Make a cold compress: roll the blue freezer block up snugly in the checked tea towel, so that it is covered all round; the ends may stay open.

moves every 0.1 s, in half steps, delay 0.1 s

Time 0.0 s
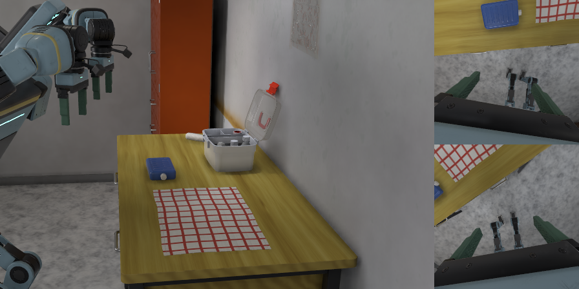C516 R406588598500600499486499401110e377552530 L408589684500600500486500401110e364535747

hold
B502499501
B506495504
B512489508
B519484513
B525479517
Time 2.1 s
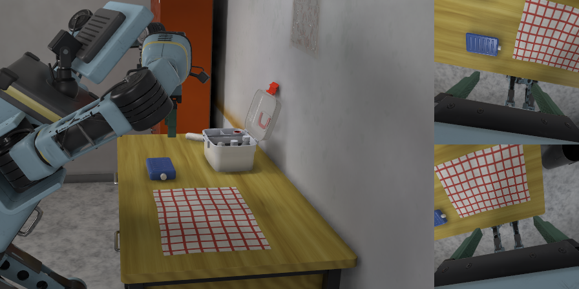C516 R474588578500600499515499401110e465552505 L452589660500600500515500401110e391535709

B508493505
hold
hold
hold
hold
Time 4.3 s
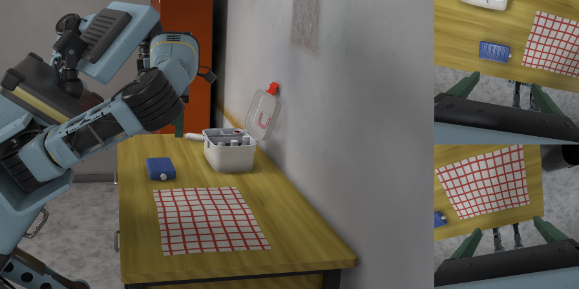C516 R477588577500600499517499401110e471552504 L450586678507600501517499401110e378539712

L478506560500504496500e454530518
L477510557498504495500e456534519
L476516555497506497500e456538519
L474520552495510496500e460542518
L475524550495512496500e462546519
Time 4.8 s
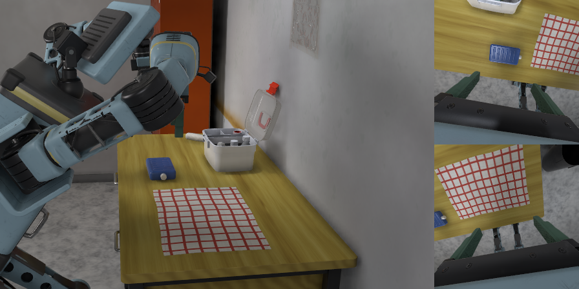C516 R477588577500600499517499401110e471552504 L444589694512599498513496401110e365548718

L477530545495512496500e468550520
L480536539494516498500e475552518
L485540533494518498500
L488542525494522498500
L492544519494524498500e492556519
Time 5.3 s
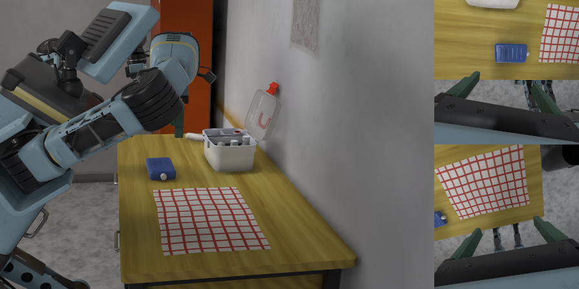C516 R477588577500600499517499401110e471552504 L439597705515598490498490400110e357563723

L497544512494526498500e501556518
L504546506497528497500e508560518
L509546499497532497500e515556517
L511544494499534497500e522550515
L515540491501534498500e529544514
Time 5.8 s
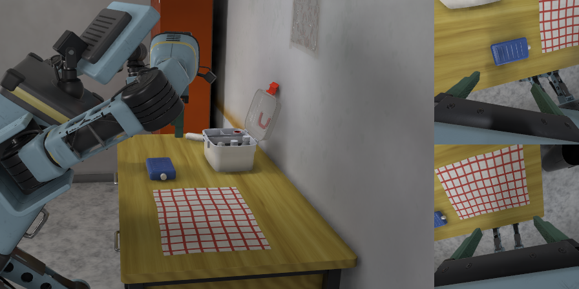C516 R477588577500600499517499401110e471552504 L439609708514597482472486405110e358578728

L519536486501536498500e531538513
L520534482501538498500e536536512
L523530481503538497500e537530511
L524526479505536498500e540522508
L522524479505536498500e541518506
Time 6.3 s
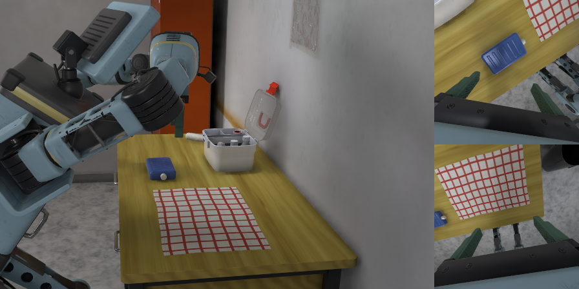C516 R477588577500600499517499401110e471552504 L444619704510597479441488420110e366588731

L524520479507536499500e541516506
Re498498499 L523516481509534499500e542508504
L520512482509532499500e540504503
Re499500502 L519510484512534498500e539498501
L519508486511532500500e536496502
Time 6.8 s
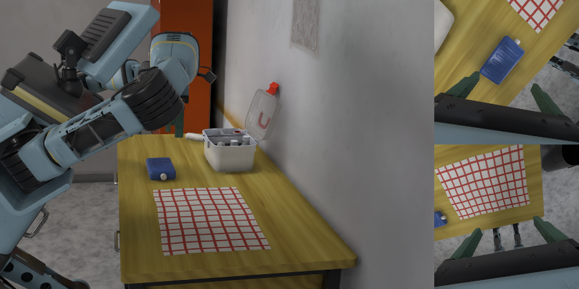C516 R477588577500600499517499401110e471552504 L450624699505598483419494442110e377592732

Re500500500 L517504490511528500500e530490499
L515504491511524500500e529492499
L512502492509522499500e524492499
Re499498502 L509502493508520501500e520488498
L510500496508518501500e516488498
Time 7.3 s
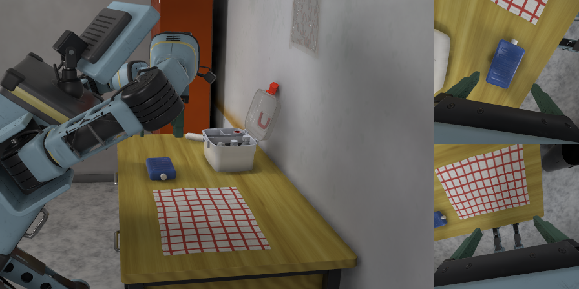C516 R477588577500600499517499401110e471552504 L454625696501600492406499465110e386590732

L509498499508514501500e514490497
L507498499506512500500
L505500498504508500500
L503500499504506500500
hold
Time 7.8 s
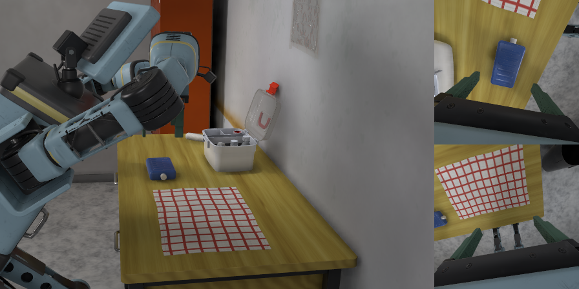C516 R477588577500600499517499401110e470552504 L456625695500600499403500477110e390588731

hold
L500518500
L500538500
L500556500499502502500
L497568501
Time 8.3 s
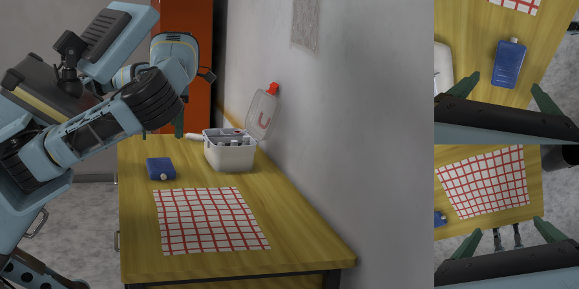C516 R477588577500600499517499401110e470552504 L456629695500600500402500478110e389588731

L497570501
L500564500
L500550500e497502503
L500536500
L500516500
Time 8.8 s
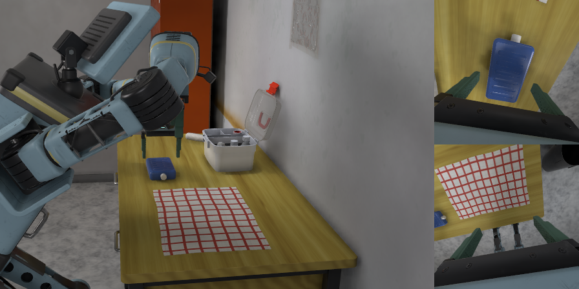C516 R477588577500600499517499401110e470552504 L456646695499600500402499479110e388592732

hold
hold
L500512500
L499526497
L499534497501500498500
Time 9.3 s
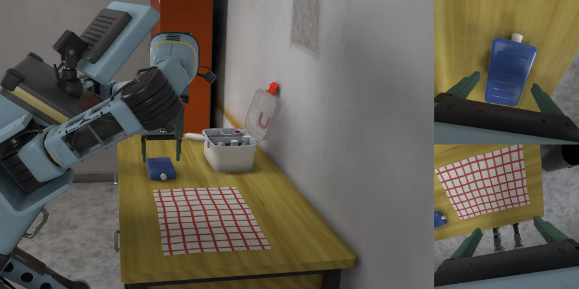C516 R477588577500600499517499401110e470552504 L456649695500600500402500479110e388592732

L499532497
L498530499
L498526499
L500516500
hold
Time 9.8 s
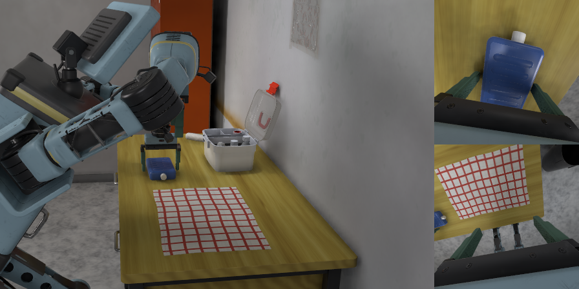C516 R477588577500600499517499401110e470552504 L456658695500600500402500479110e388594732

hold
L500500500500500500460
L500500500500500500460
L500500500500500500460
L500500500500500500460
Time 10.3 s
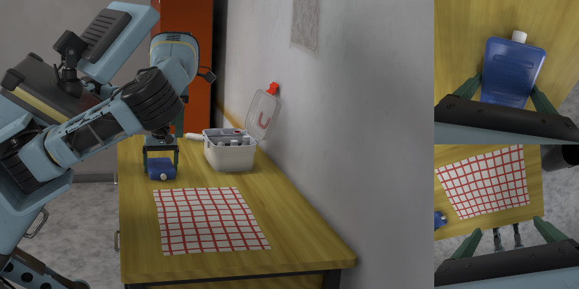C516 R477588577500600499517499401110e470552504 L456658695500600500402500479092e389594732

R503502499500502500460 L501496498500500500490
R510510497500506500460 L502476494500496500490
R520520493500514500460 L507452488500492500490
R531530489502522501460 L513440473500486500500
R538538485502528501464 L521440459500478500500
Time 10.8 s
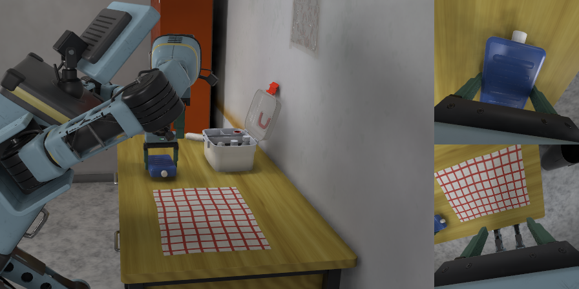C516 R480590577500600499511499401076e471553503 L456654694500600500403500476092e389593732

R543544485501532503500 L530462443502472501500
R545546484501532503500 L535484430502466501500e573486484
R545546484500532500500 L536496422500464500500e581486477
R545546484500534500500 L536498422499462497500e575490474
R545544484502534501500 L536498422501462498500e577494471
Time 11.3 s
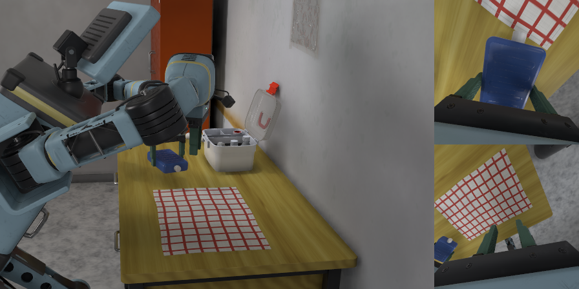C516 R491602573498600500483500402040e473559499 L464646678500600501413500451092e406590728

R545544484502532501500 L538498423500462500500e580490461
R545546484502532501500 L538496423500462500500
R545546486502532501500 L536496422498462499500
R545548484500534500500 L535500424498464499500
R545544484500534500500 L538498423501464498500
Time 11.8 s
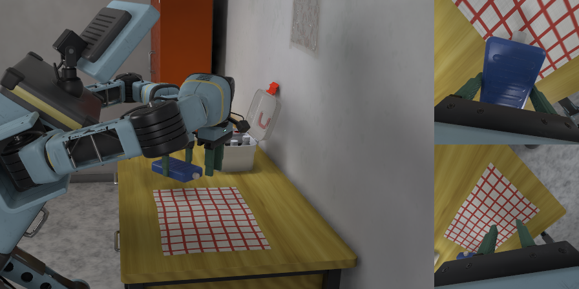C516 R503614569497600502453501412040e475566497 L474646656500600501436500423092e427588717

R545544484502534501500 L536498422501462498500e567494441
R545546484502532501500e505520498 L536496422500462500500e561490441
R545546484502532501500 L535496424500464500500e555492438
R545542486501532498500 L538496423499464497500e553496433
R545546484500534500500 L535500424500462500500e549500432
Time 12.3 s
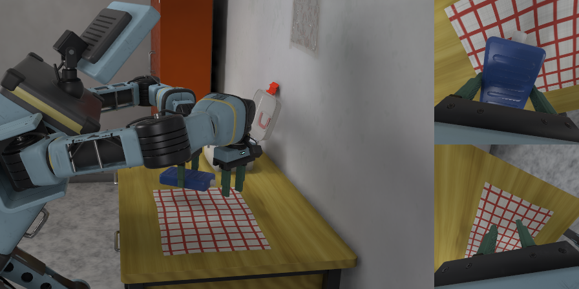C516 R516626564497600504428501431040e477571497 L484645635500600501467501406092e444587701

R545546484502534501500 L535498424500462500500e546500428
R545546484502532501500 L536498422501464498500e540498428
R545546484502532501500 L535502424499464497500e536502426
R542546487502534501500 L531518435499468497500e528508436
R533556488500532500500 L523540449500474500500e522520446
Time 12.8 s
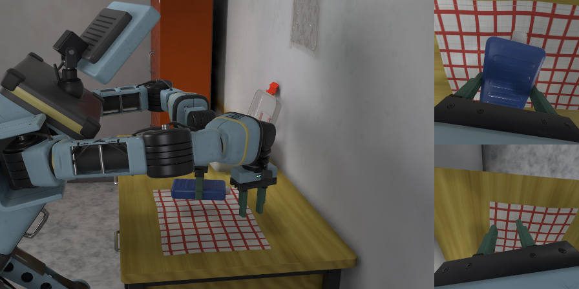C516 R528638560498600506410500456040e479578499 L493646614500600501501501400092e456587681

R522560494500528500500 L518542466500484500500e512522464
R510562497500526500500 L510538480500492500500e506522481
R502550501500520500500 L504530491499496497500e504516491
R499536502501512498500 L500524496e502512496
R500516500501506498500 L501510498500498500500
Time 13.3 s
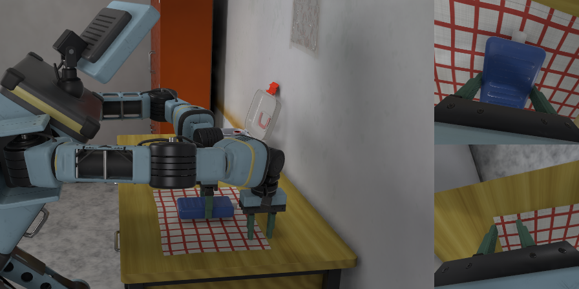C516 R533654558498600506402499481040e481585501 L497656606500600500516500401092e460593672

hold
hold
hold
L500502500500500500518
hold
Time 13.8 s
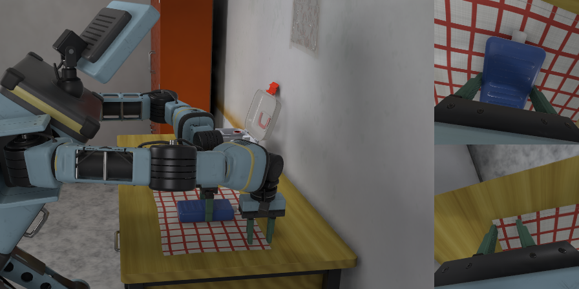C516 R533656558499600506401500483040e481586501 L498658605500600500517500401094e460593672

hold
hold
L500496500
L500478500
L499458497500502500500
L497450490499508497500
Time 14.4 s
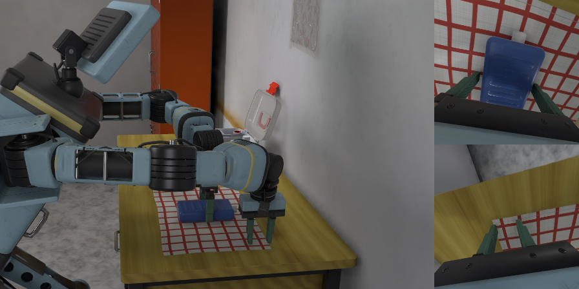C516 R533656558499600507401500483040e481586501 L498656605500600500517500401110e460593672

L495452481499516497500
L491466470497524497500
R500502500 L490482461496532494500
L488490456494536493500e505494483
L488492456494534493500e505494483
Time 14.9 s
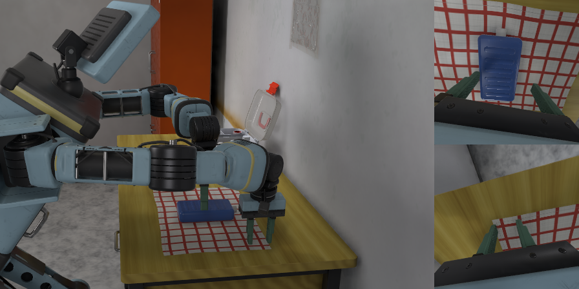C516 R533656558499600507401500483040e481586501 L496646599503600498499498400110e460588670

L488494456494534493500e506498481
L488494454495536491460e505496478
L487498453494536493460
L487500453494534493460
L488504456494534493460
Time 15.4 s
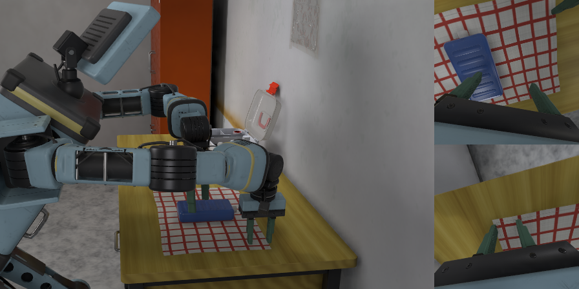C516 R533656558499600507401500483040e481586501 L492644587508599491466494406094e461587664

L487502453494534493460
L487502453496534494500
L487502453497536492500
L486502455495536491500
L486502455494534493500
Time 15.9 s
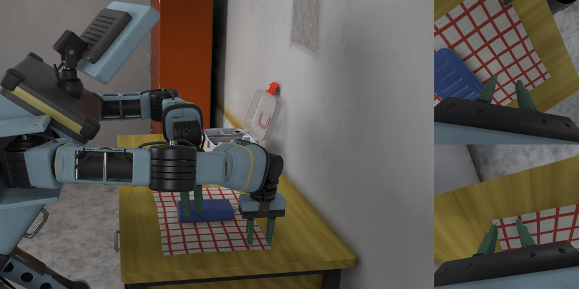C516 R533656558499600506401500483040e481587501 L489645574510598483437493422040e463590658

L486502455494534493500
L486502455494534493500e502502473
L487502453494534493500
L487500453494536493500
L484502455494536493500
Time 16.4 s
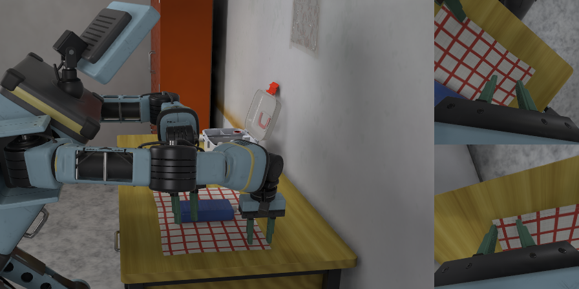C516 R533656558499600506401500483040e481586501 L485645562510596475415495447040e463591651

L485508457495534491500
L487528462495532491500
L488546467496530494500
L491546475497524497500
L494534483497516497500
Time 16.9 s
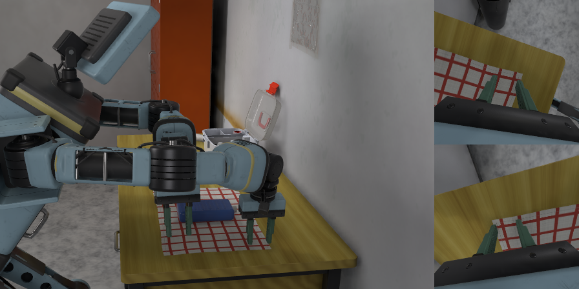C516 R533656558499600506401500483040e481587501 L481651551507594468403499476040e463597645

L497518492
hold
L500500500500500500500
hold
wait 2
R499506502 L499506497
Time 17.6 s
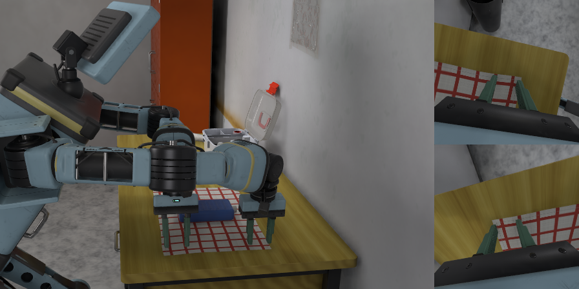C516 R533656558499600507401500483040e481587501 L480656549506594466401500484040e463600643

R499514502502502501500 L499514493
R499520502 L500518494
R500518500 L499516497
R500512500 L498512499
R500510500500500500490 L499510502501500503490
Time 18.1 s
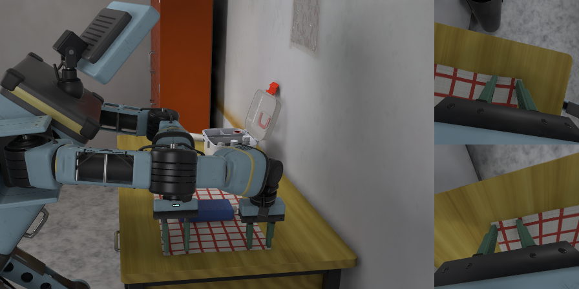C516 R533660559499600507401500484040e481588501 L480658548506594466401500483040e462602642

R498510499500500500490 L502510501501500503490
R496510498500500500490 L504508502500500500490
R496508498 L504506502500500500492
R496508498500498500490 L506506500502500501490
R496508498 L506508500502500501490
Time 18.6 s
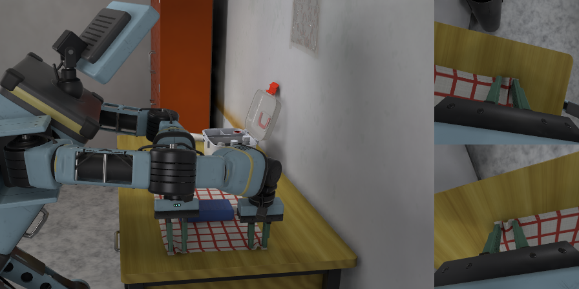C516 R532660559499600507401500484019e481588501 L481658548506594466401500483020e462602642

R497508497500500500492 L506506500500500500490
R495506496 L506506502500500500495
R495506496 L506506502500500500495
R494508498 L504506500
R494508498 L504506500
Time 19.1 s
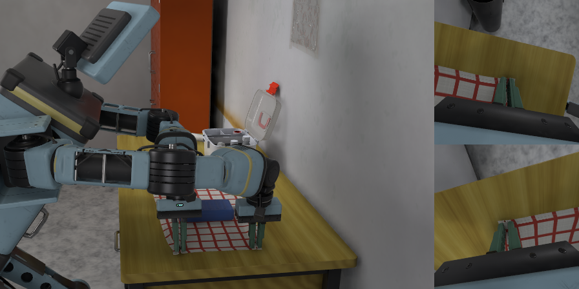C516 R531660559499600507401500484008e481588500 L482658548506594466401500483005e462602642

hold
hold
L502506501502500501490
hold
hold
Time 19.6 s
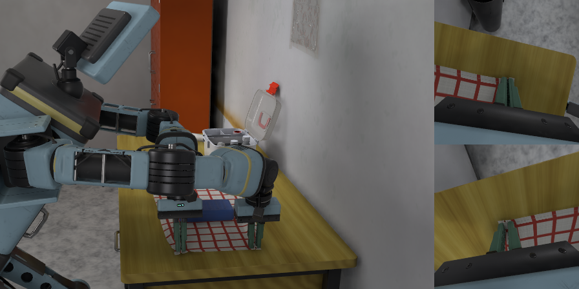C516 R530660558499600507401500484008e480588499 L482658548505594466401499483002e462603642

R499486508 L500486511498502499500
R496464520502500501500 L499462523
R495440535504500500500 L496438535496500498500
R491430544504500500500 L491428544496500498500
R491428555506500500500 L491430555496500498500e499462566
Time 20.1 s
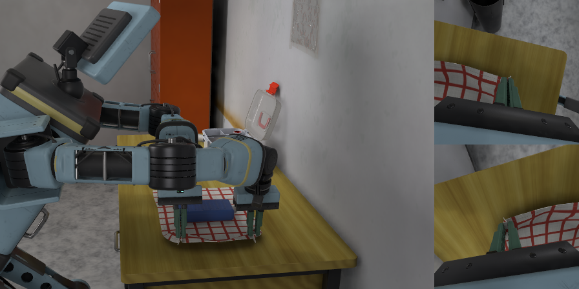C516 R529651564499600509401500484008e481585500 L482649554506593464401500484002e463599648

R490436563507498503500 L489436565494500500500e495468571
R489442569507500503500 L488442571494500500500e488478582
R487448575508500501500 L488450573494500500500e484484582
R485462580508500501500 L485464578494502500500e479490584
R485474585508500501500 L485476585494502500500
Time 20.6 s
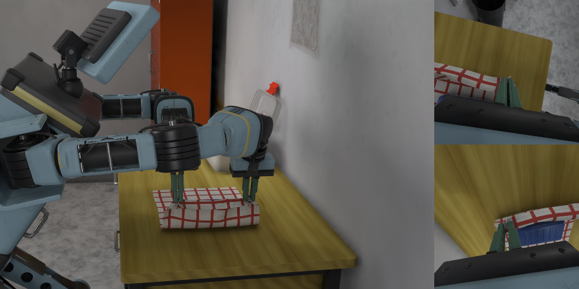C516 R526635582497599516401500483008e482578510 L479633572508591459401501484002e461592668

R486486587508500501500 L485486589493500501500
R485496589508500501500 L485494589493500501500
R484510588510500502500 L484508586494500500500
R485524585510500502500e499514562 L483524584494500500500e446522586
R487534581508500501500 L485536580494500500500e440526579
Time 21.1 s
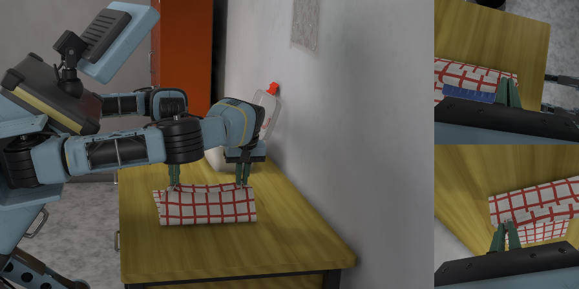C516 R522633605496597524401500483008e483579526 L475632596508588453401501484002e450595693

R486542576508500501500 L486542576494500500500e436534573
R489552565508500501500 L489552565494500500500e442534558
R490560550506500500500 L492562553496500500500
R495550533 L495552535496500498500
R497536518503500499500 L496538520
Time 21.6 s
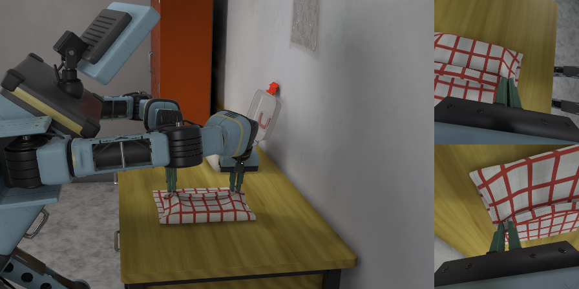C516 R519647623494595529401499483008e483587540 L472645614509585448401500484002e435603711

R499520508 L496522509
hold
hold
hold
R500500500500500500532 L500500500500500500538
hold
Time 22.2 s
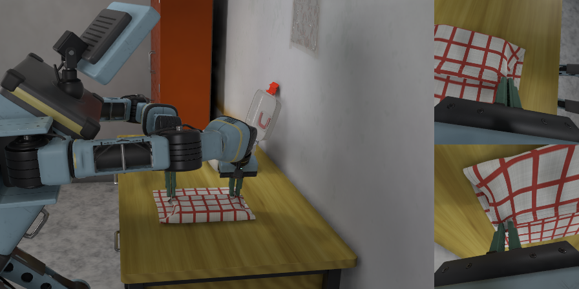C516 R519650624495595530401500483008e483590542 L471649615509585448401501484002e432606713

hold
hold
hold
hold
R498490504 L500490504
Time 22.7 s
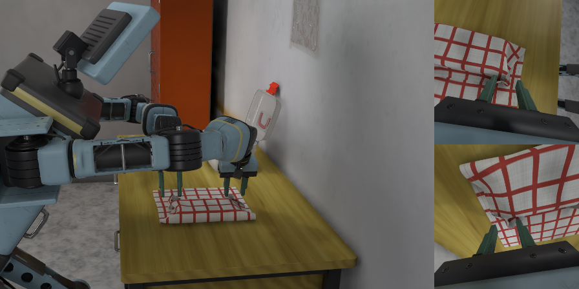C516 R519650624495595530401500483040e483590542 L471649615509585448401501484040e432606713

R497472512 L500474511
R484458513 L500462526
R463458506 L502460542502500501500
R440470493502500501500 L506470561506500502500
R420482478 L513486579507500503500e461480527
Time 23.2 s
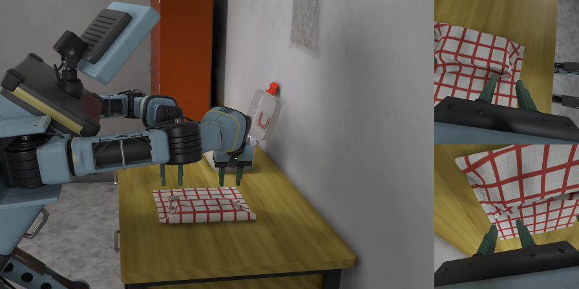C516 R514642626495595530401500483040e482585542 L472641622509585449401501484040e428603716

R407492473502500501500 L518498589508500501500e453484531
R402496475502500501500 L518502594510500502500e457488526
R401500488503500503500 L526504584512500503500
R402504503 L544506567516500504500
R401506516 L562510549520500504500
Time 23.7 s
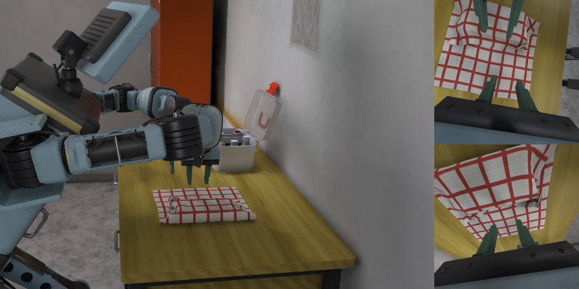C516 R489640621495594533401500484040e483578528 L478641645507590457401500484040e418599723

R402506523502500501500 L578514536523500503500
R418508538 L586516528524500503500e567488456
R439514559 L589516525526500504500e570484449
R457520580 L589516525526500504500e574486440
R468524590 L589518525526500504500e569488435
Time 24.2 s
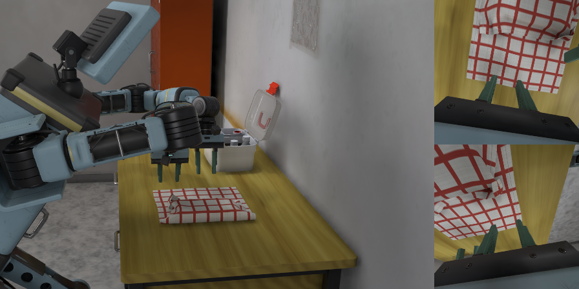C516 R468643633495594533401501484040e481575538 L499644654503597476401500484040e433597713

R475528583 L578526521523498503500
R482538566e480524565 L557538514517498500500
R489544547502500501500e484524550 L537546511513500501500
R495542528e491524527 L524540505509500499500
R499530513 L513528501
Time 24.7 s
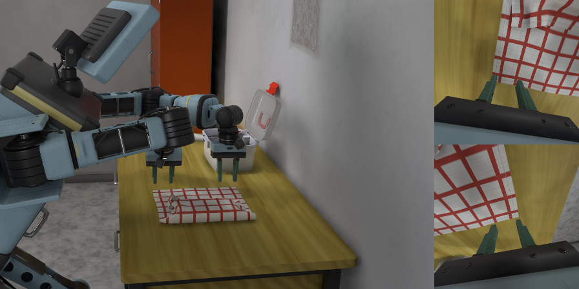C516 R462653651494594533401500484040e477581558 L515653659500600492401499483040e446597699

L506510500
hold
hold
R500500500
R500504500500498500500 L500504500
R499512502 L497512501
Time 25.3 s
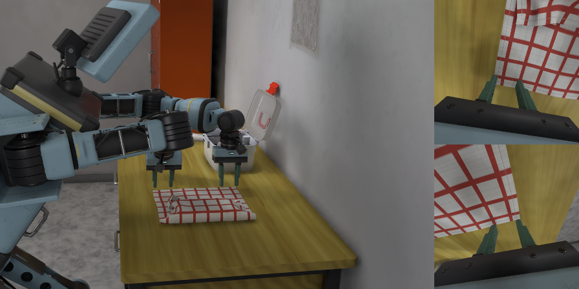C516 R462655652495594534401500484040e476584560 L516656659501600493401500483040e447598697

R499518502500498500500 L497518501
R500520500 L499520502
R500518500 L500516500
R500512500 L500512500
R500510500500500500490 L498512499500500500490
